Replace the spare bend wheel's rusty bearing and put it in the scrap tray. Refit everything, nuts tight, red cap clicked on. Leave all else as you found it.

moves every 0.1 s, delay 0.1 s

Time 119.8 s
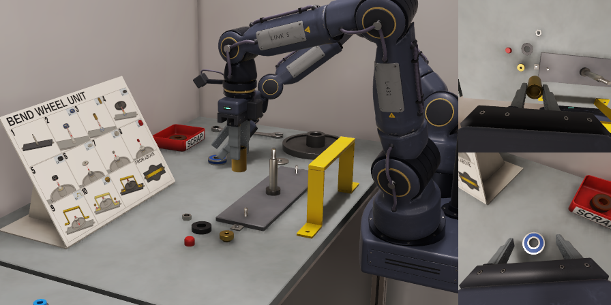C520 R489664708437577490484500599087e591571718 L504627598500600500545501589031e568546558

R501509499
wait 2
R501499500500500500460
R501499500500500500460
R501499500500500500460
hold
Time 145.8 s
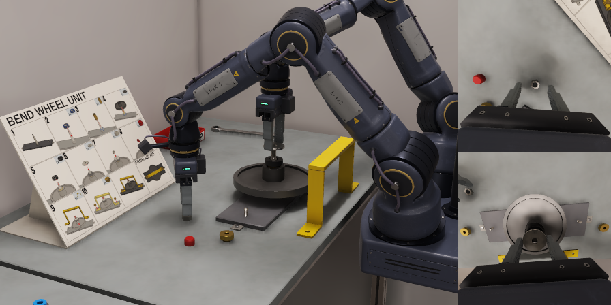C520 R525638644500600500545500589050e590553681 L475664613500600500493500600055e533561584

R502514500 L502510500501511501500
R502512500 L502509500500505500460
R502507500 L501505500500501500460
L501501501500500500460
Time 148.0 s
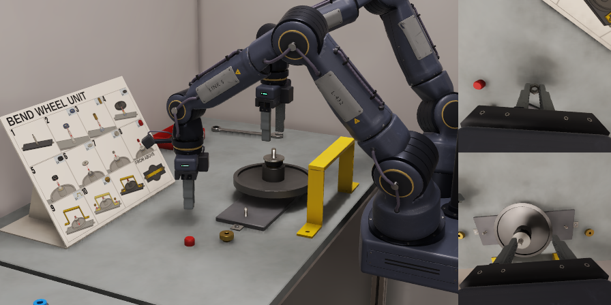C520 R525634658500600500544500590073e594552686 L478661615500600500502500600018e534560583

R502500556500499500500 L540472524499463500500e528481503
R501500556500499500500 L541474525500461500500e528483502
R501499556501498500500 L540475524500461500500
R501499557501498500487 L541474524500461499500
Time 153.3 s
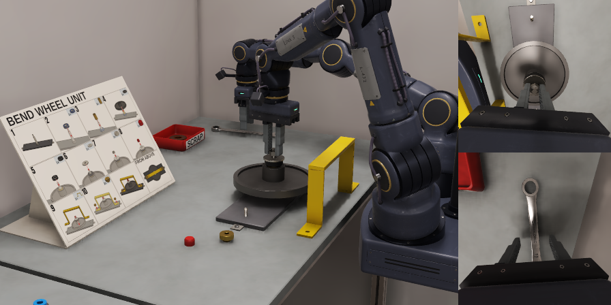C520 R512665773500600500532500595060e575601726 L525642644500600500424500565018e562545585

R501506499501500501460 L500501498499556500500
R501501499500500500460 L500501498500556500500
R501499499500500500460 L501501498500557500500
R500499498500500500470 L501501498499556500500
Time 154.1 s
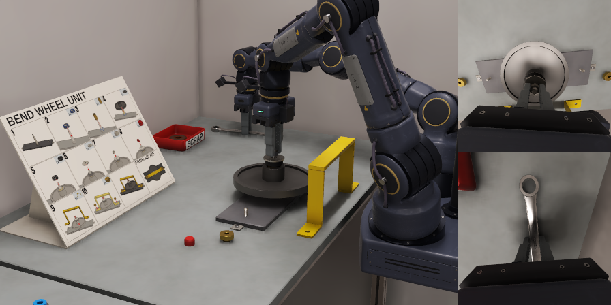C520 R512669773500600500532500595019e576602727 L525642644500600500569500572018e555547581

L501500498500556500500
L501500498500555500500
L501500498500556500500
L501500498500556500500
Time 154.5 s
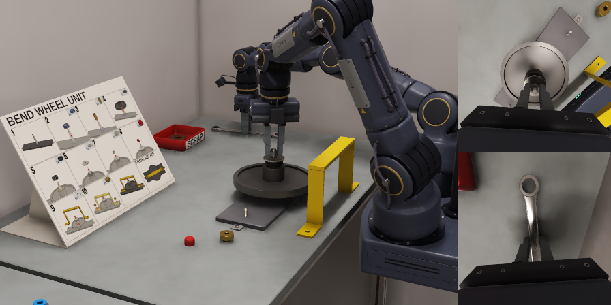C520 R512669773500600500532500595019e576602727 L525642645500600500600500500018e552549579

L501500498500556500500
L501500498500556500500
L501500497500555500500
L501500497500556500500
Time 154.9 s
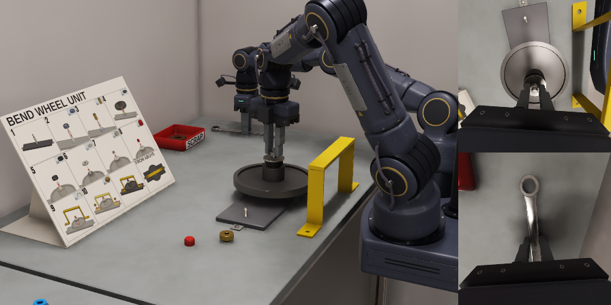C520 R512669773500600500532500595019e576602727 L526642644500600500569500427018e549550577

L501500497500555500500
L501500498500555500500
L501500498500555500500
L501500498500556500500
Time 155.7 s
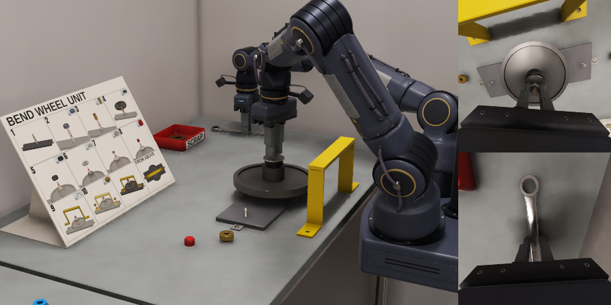C520 R512669773500600500532500595019e576602727 L525642644500600500424500435018e542555573

hold
hold
L500499499
hold
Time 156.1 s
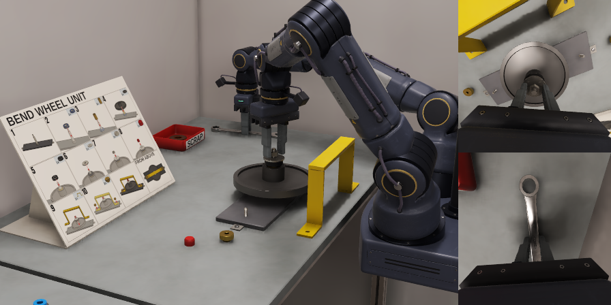C520 R512669772500600500532500595019e576602727 L526642644500600500418500443031e541555572

hold
hold
R502486498 L501500499500478500500
R503474495500502500500 L501500500500456500500
R509472485500506500500 L501499500500449500500
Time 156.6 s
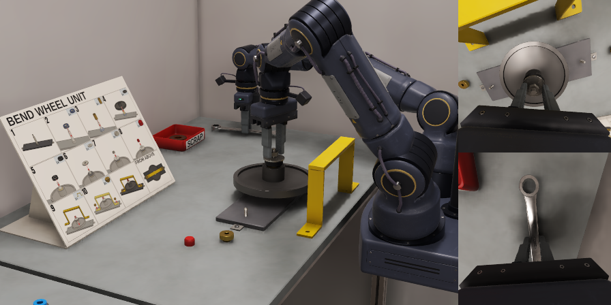C520 R512668772500600500532500595019e576601726 L525642644500600500425500434031e542555572

R516478474500510500500 L501499499500450500500
R521480466500514500500e529450493 L501499499500450500500
R525482459500517500500 L501499499500447500500
R527483456500518500500 L500499499500445501500
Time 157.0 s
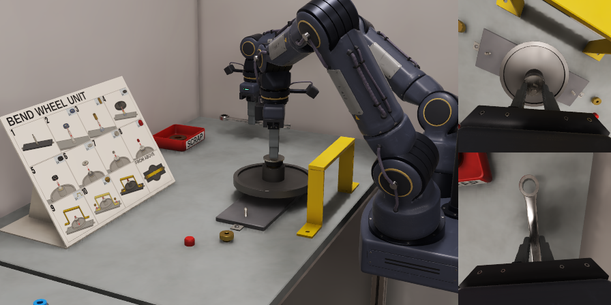C520 R519657761499600500547500588019e584583724 L526642644500600500499500400031e545552574

R527484456500518500500 L500499499500445501500
R527484455499518499500 L500500500500445500500
R527484456499518499500 L500500500500446500500
R526484456500518500500 L501499499500445500500
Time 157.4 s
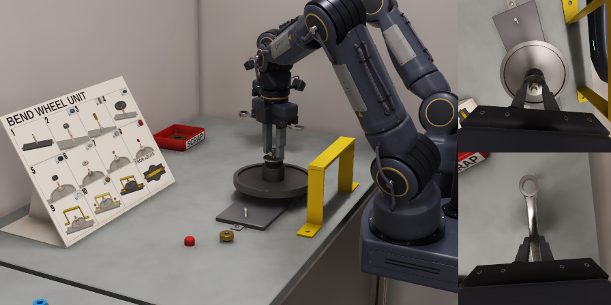C520 R529652745499600501567500575019e597565716 L525642644500600500565500424031e549550577

R527484456500518500500 L501499499500445500500
R527484456499518499500 L501499499500445500500
R526484457499518499500 L500499499500445500500
R526484457500518500500 L501499499500445500500
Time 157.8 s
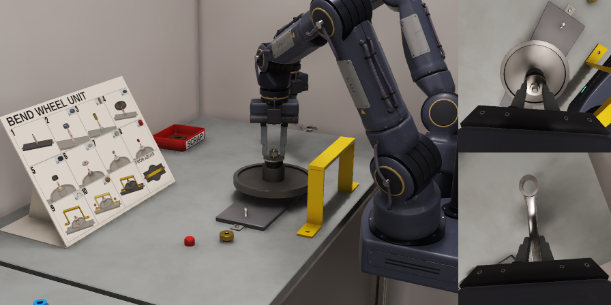C520 R539645727499600501584500554019e609554707 L525642644500600500600500493031e552549579

R526484457500518500500 L501500499500445500500
R523486462499515499500 L501500499500445500500
R518489470499512499500 L500499499500444500500
R511493483500507500500 L501499500500446500500
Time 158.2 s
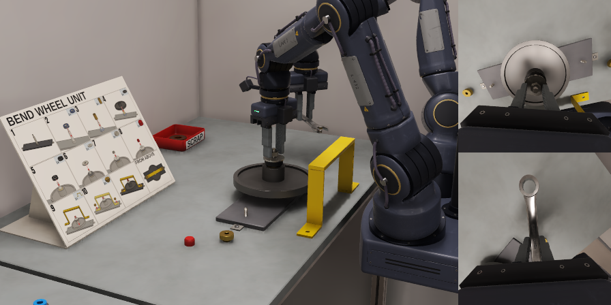C520 R551639708500600501595500530019e620547700 L525642644500600500567500574031e555547581

R505496492500503500500 L501499500500445500500
L501500499500445500500
L500500499500445500500
L501500499500445500500
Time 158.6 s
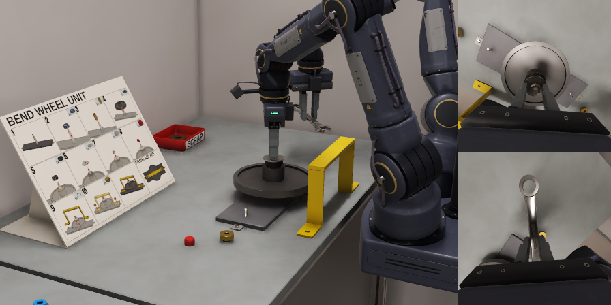C520 R552638705500600501597500525019e624547698 L525642644500600500503500600031e558546583

L501499500500445500500
L501499500500444500500
L501499499500445500500
L501499499500460500500
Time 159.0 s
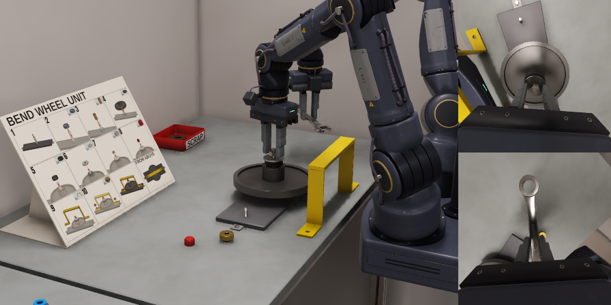C520 R552638705500600501597500525019e623547698 L525642644501600500423501564031e561545586

L501499499500482500500
hold
L500500499500500500478
hold
hold
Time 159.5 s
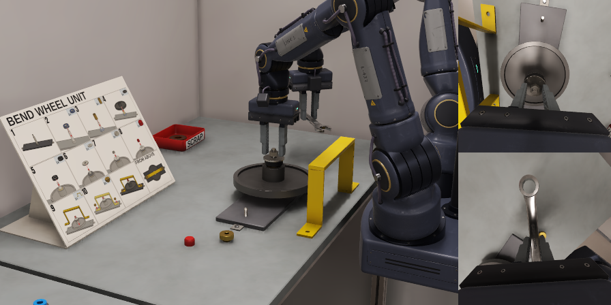C520 R552638705500600501597500525019e623547698 L525642644501600500409501542031e563545587

hold
hold
hold
hold
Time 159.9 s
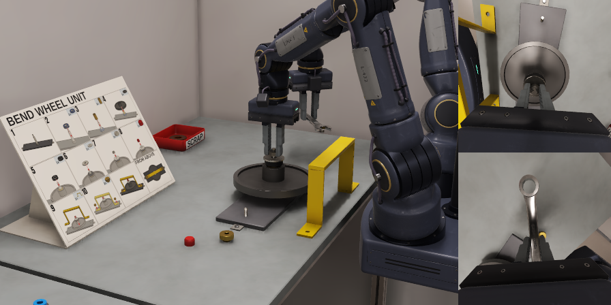C520 R552638705500600501597500525019e623547698 L525642644501600500409501542018e563545587

hold
L501499499500523501500
L501499499500545501500
L501499499500554500500
L502499499500555500500
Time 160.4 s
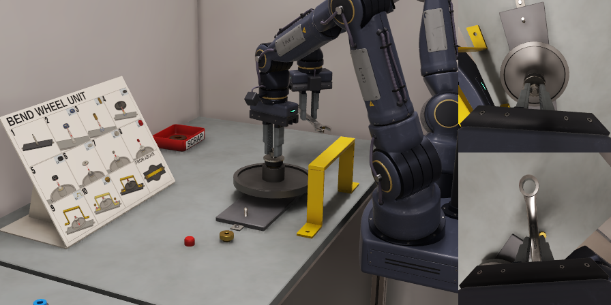C520 R552638705500600501597500525019e623547698 L525642644500600500435500576018e561545586

L502499498500554500500
L502499498500556500500
L502499498500556500500
L502499498499555500500
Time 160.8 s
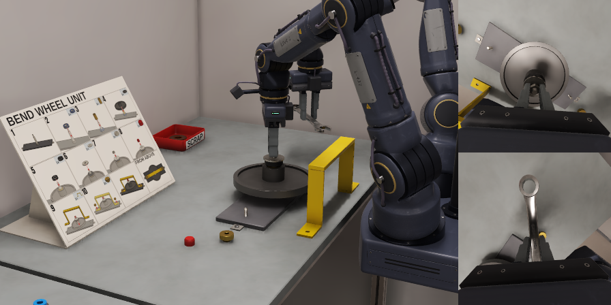C520 R552638705500600501597500525019e624547698 L525642644500600500509500600018e558546583

L502499497499555500500
L502499497499556500500
L502499497499555500500
L501499497499555500500
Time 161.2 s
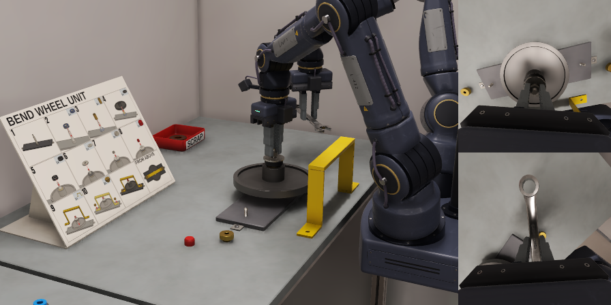C520 R552638705500600501597500525019e624547698 L525642645499600500571500570018e555547581

L501499496499555500500
L501499496499555500500
L501499496499554500500
L501499496499555500500
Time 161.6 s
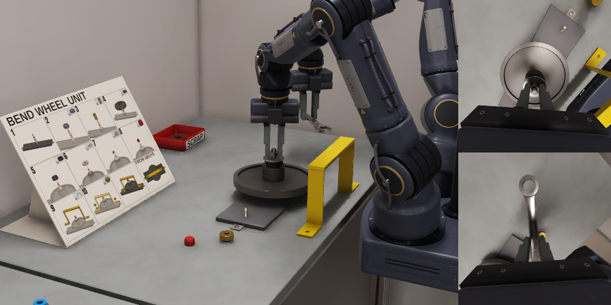C520 R552638705500600501597500525019e624547698 L525642645500600500600500497018e552549579

L500499496499556500500
L500499496500555501500
L500499496500554501500
L500499496500555501500
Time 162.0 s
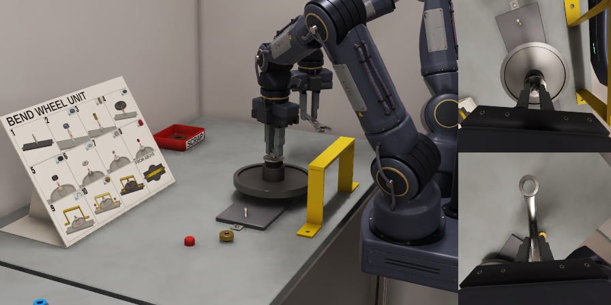C520 R552638705500600501597500525019e624547698 L526642645500600501559501419018e549550577

L500499497500554501500
L500499497500555501500
L500499497500554501500
L500499497500555501500
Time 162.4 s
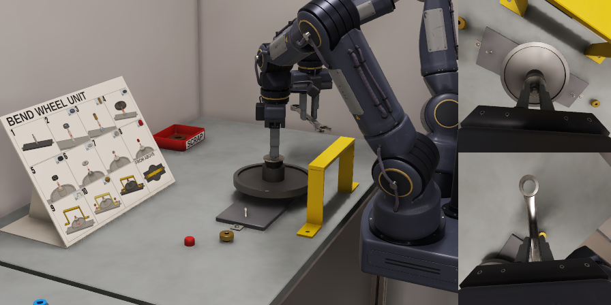C520 R552638705500600501597500525019e624547698 L526642644500600501484501401018e546552575

L499499497500556500500
L500499497500552500513
L500499497500533500500
L500499498500513500500
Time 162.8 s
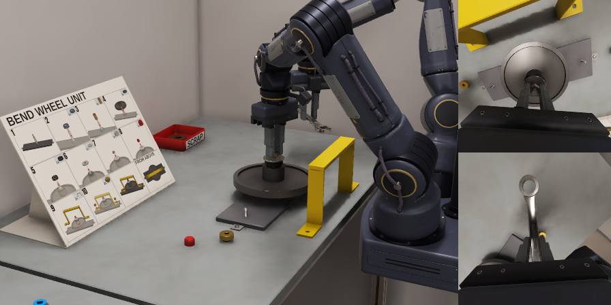C520 R552638705500600501597500525019e624547698 L526642644500600501421501439019e542555573

hold
hold
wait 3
L501499499500478500500
L501499500500455500500
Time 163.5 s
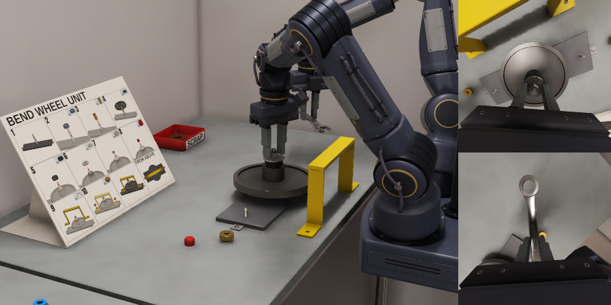C520 R552638705500600501597500525019e623547698 L525642644500600500418501443031e541555572

L501499500500446500500
L501500500500444500500
L501500500500444500500
L501499500500446500500
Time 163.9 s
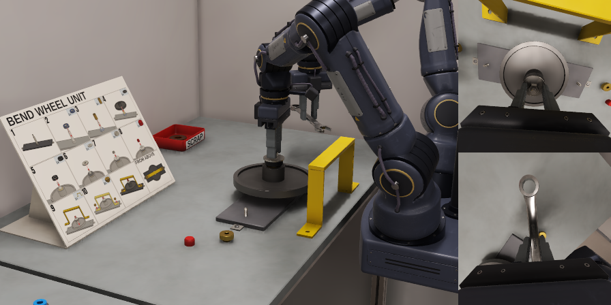C520 R552638705500600501597500525019e623547698 L526642644500600501476501403031e545553574

L500499500500445500500
L500499500499444500500
L500499500499444500500
L501499499500444500500
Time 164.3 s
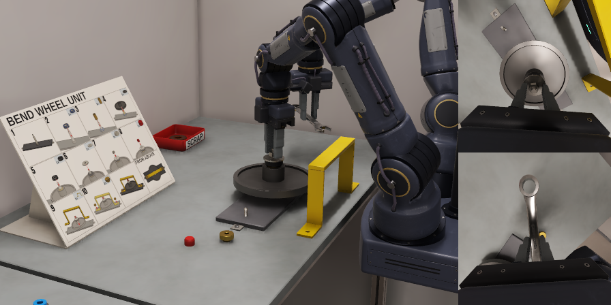C520 R552638705500600501597500525019e623547698 L525642644500600500552500415031e548551576

L501500499500444500500
L501500499500445500500
L500499500500445500500
L500499499500445500500
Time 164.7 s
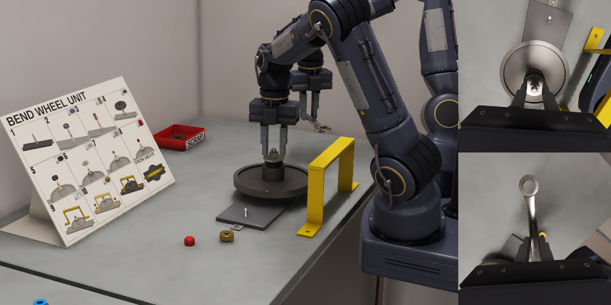C520 R552638705500600501597500525019e623547698 L525642644500600500598500479031e551549579

L500499499500444500500
L501500499500445500500
L501500499500446500500
L501499499499445500500
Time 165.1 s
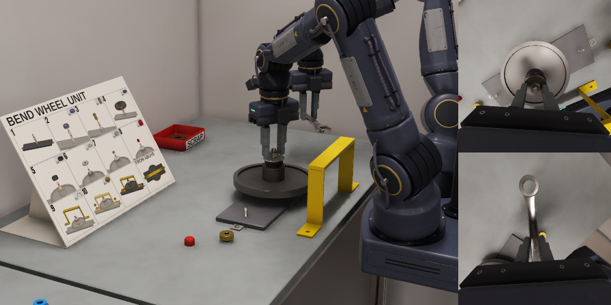C520 R552638705500600501597500525019e623547698 L525642644500600500583500556031e554548581

L501499499500444500500
L501499499500445500500
L501500499500445500500
L501500500500444500500
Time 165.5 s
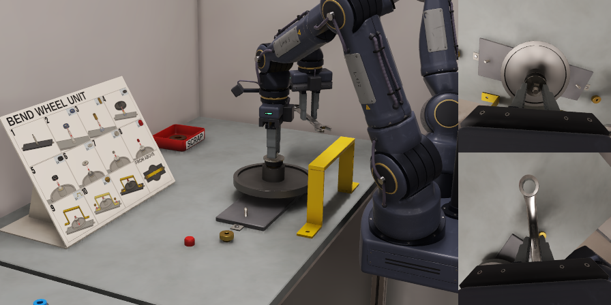C520 R552638705500600501597500525019e623547698 L525642644500600500527500596031e557546583

L501499500500445500500
L501499499500446500500
L501499499500446500500
L501500499500449500500
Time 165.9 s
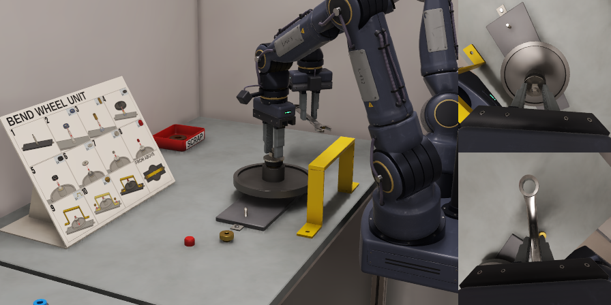C520 R552638705500600501597500525019e623547698 L525642644501600500449501586031e561545585

L501500499500466500500
hold
hold
L500499499500500501478
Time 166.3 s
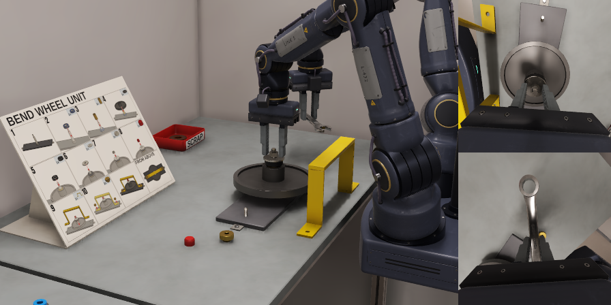C520 R552638705500600501597500525019e623547698 L525642644501600500409501543031e563545587

hold
L501499500
hold
hold
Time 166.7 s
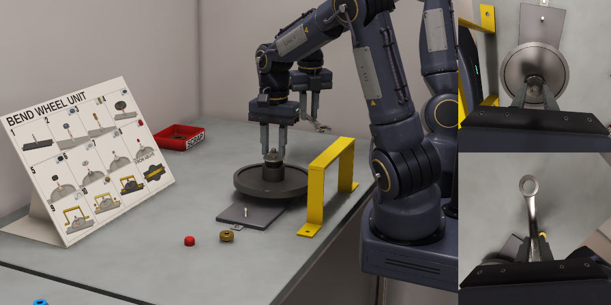C520 R552638705500600501597500525019e623547698 L525642644500600500409500542031e563545587

hold
hold
hold
hold
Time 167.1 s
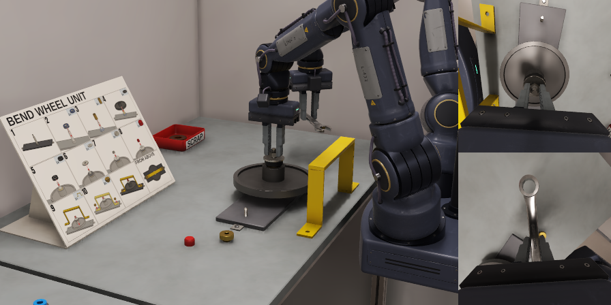C520 R552638705500600501597500525019e623547698 L525642644500600500409500542018e563545587

hold
L501500499500523500500
L501500499500545500500
L501500499500554499500
L501500498500555500500
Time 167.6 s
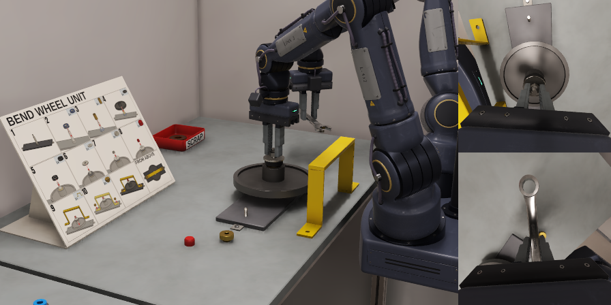C520 R552638705500600501597500525019e623547698 L525642644500600500427500568018e561545586

L501500498500556500500
L501500498499555500500
L501500498499555500500
L501500498499555500500
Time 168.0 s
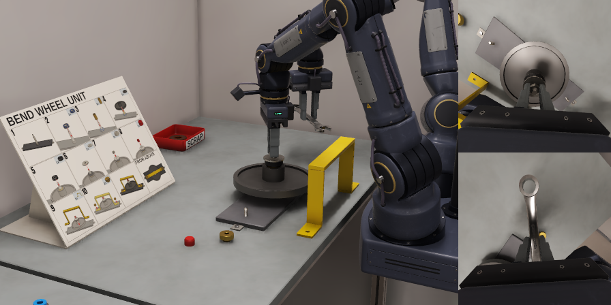C520 R552638705500600501597500525019e624547698 L525642644500600500489500599018e558546584

L501500497499555500500
L501500497500555500500
L501500497499555500500
L501500497499555500500
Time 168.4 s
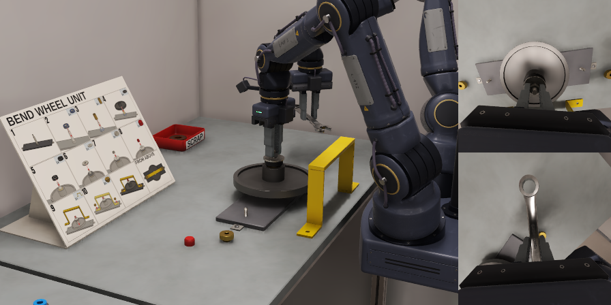C520 R552638705500600501597500525019e624547698 L525642645500600500571500570018e555547581

L501500497499555500500
L501500497499556500500
L500500497500554500500
L500500496500554500500
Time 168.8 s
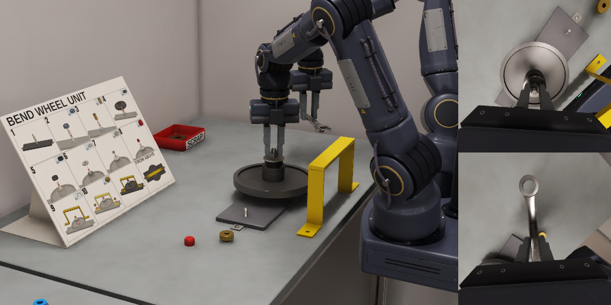C520 R552638705500600501597500525019e624547698 L525642645500600500600500507018e552549579

L500500496500556501500
L500499497500556501500
L500499497500555501500
L500499497500556501500
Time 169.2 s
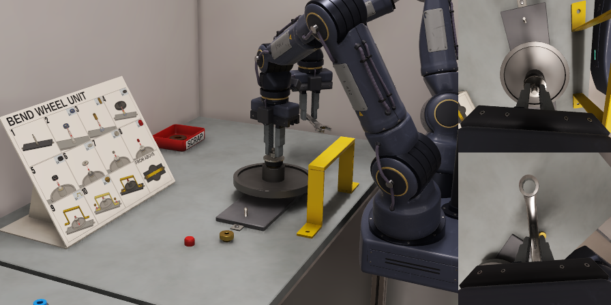C520 R552638705500600501597500525019e624547698 L526642645500600501568500426018e549550577

L500499497500555501500
L499499497500554501500
L499499497500554501500
L499499497500555501500
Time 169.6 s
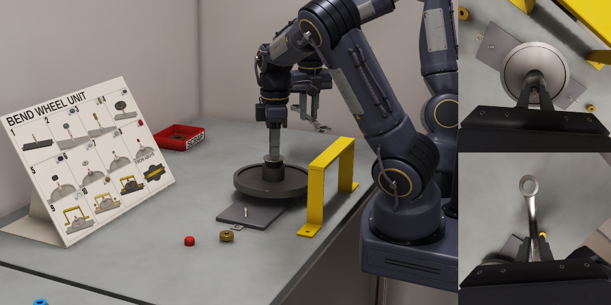C520 R552638705500600501597500525019e624547698 L526642644500600501493501400018e545552575

L499499497500555501500
L499499497500551500513
L499499498500534500500
hold
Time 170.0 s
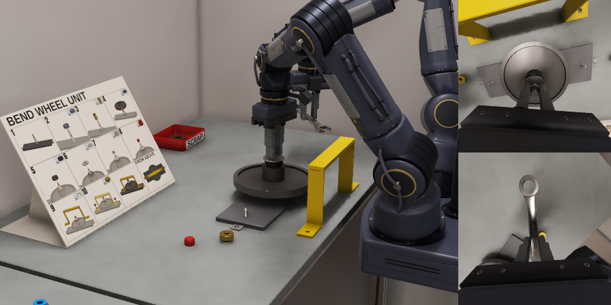C520 R552638705500600501597500525019e624547698 L526642644501600500425501434018e542555573

L500499498
hold
hold
hold
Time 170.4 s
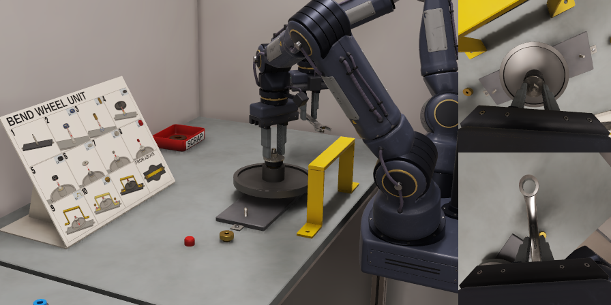C520 R552638705500600501597500525019e623547698 L525642644501600500418501443031e541555572

hold
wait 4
L501499500500478500500
L501500500500456500500
L501499500500445500500
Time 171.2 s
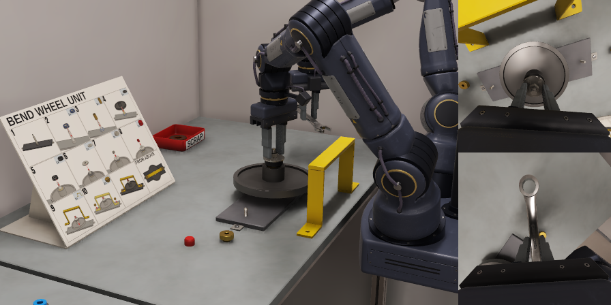C520 R552638705500600501597500525019e623547698 L525642644501600500431501427031e542555573

L501500500500444500500
L501499500500445501500
L501499500500444500500
L501499500500445500500
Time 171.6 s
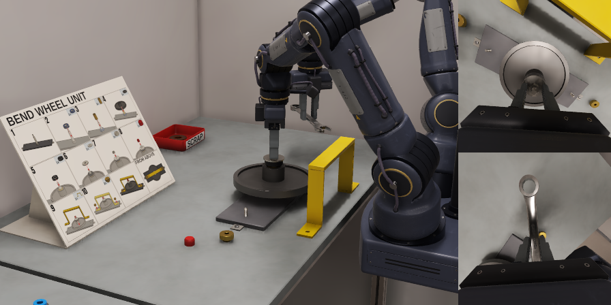C520 R552638705500600501597500525019e623547698 L525642644500600501505501400031e546552575

L500500500500445500500
L501500500500445500500
L501499499500445500500
L501499499499446500500
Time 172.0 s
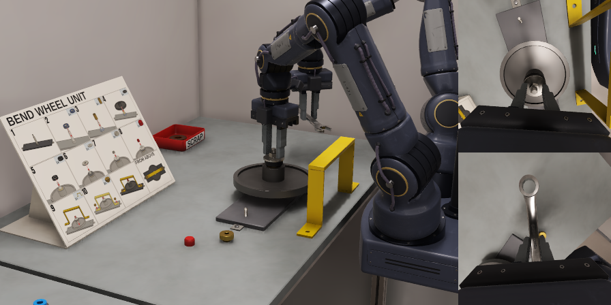C520 R552638705500600501597500525019e623547698 L525643644500600500576501435031e549550577

L500499499500445500500
L500499500500445500500
L501499499500446500500
L501500499500445500500
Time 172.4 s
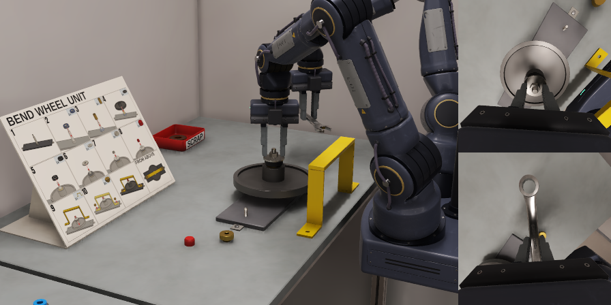C520 R552638705500600501597500525019e623547698 L525642644500600500600500499031e552549579

L501500499500445500500
L501499499500445500500
L501499499500445500500
L501500499500446500500
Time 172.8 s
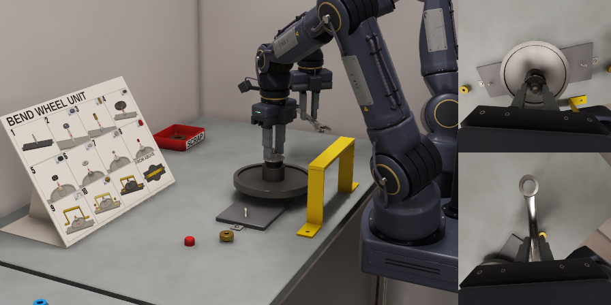C520 R552638705500600501597500525019e623547698 L525642644500600499562501578031e555547582

L501500499500445500500
L501499500500444500500
L501499500500444500500
L501499499500446500500
